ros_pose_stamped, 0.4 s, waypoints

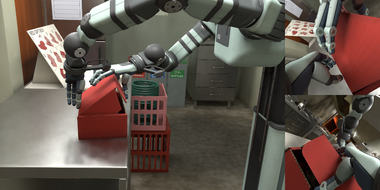R 510 105 969, 43 20 -88, 79 38 48, 81, tips 14 -23 96, 18 101 97, 4 101 98, -11 102 95. L 606 141 941, 3 18 -98, -26 95 16, 35, tips 13 -15 105, 17 -62 105, 3 -63 105, -11 -64 102. Base. Camera 435 972 1244, -3 -95 -31, -100 3 2
right_pose: {position: {x: 0.5100, y: 0.1051, z: 0.9690}, orientation: {x: 0.516, y: 0.821, z: 0.205, w: 0.135}}
right_gripper: {position: 0.0806}
right_thumb: {thumb_x: 0.0138, thumb_y: -0.0229, thumb_z: 0.0958}
right_index: {index_x: 0.0178, index_y: 0.1010, index_z: 0.0968}
right_middle: {middle_x: 0.0036, middle_y: 0.1014, middle_z: 0.0981}
right_ring: {ring_x: -0.0106, ring_y: 0.1017, ring_z: 0.0951}
left_pose: {position: {x: 0.6064, y: 0.1411, z: 0.9407}, orientation: {x: -0.131, y: 0.987, z: 0.086, w: 0.028}}
left_gripper: {position: 0.0346}
left_thumb: {thumb_x: 0.0127, thumb_y: -0.0154, thumb_z: 0.1047}
left_index: {index_x: 0.0173, index_y: -0.0619, index_z: 0.1054}
left_middle: {middle_x: 0.0034, middle_y: -0.0635, middle_z: 0.1052}
left_ring: {ring_x: -0.0108, ring_y: -0.0635, ring_z: 0.1022}
base: {forward: 0.0000, left: 0.0000, turn_left: 0.000}

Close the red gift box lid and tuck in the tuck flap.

right_pose: {position: {x: 0.5241, y: 0.1067, z: 0.9670}, orientation: {x: 0.513, y: 0.816, z: 0.223, w: 0.146}}
right_thumb: {thumb_x: 0.0121, thumb_y: -0.0222, thumb_z: 0.0965}
right_index: {index_x: 0.0179, index_y: 0.1018, index_z: 0.0961}
right_middle: {middle_x: 0.0037, middle_y: 0.1014, middle_z: 0.0980}
right_ring: {ring_x: -0.0105, ring_y: 0.1018, ring_z: 0.0950}
left_pose: {position: {x: 0.6039, y: 0.1411, z: 0.9361}, orientation: {x: -0.128, y: 0.987, z: 0.090, w: 0.025}}
left_gripper: {position: 0.0366}
left_thumb: {thumb_x: 0.0127, thumb_y: -0.0149, thumb_z: 0.1044}
left_index: {index_x: 0.0192, index_y: -0.0664, index_z: 0.1063}
left_middle: {middle_x: 0.0035, middle_y: -0.0630, middle_z: 0.1059}
left_ring: {ring_x: -0.0108, ring_y: -0.0629, ring_z: 0.1025}
base: {forward: 0.0005, left: -0.0005, turn_left: -0.001}
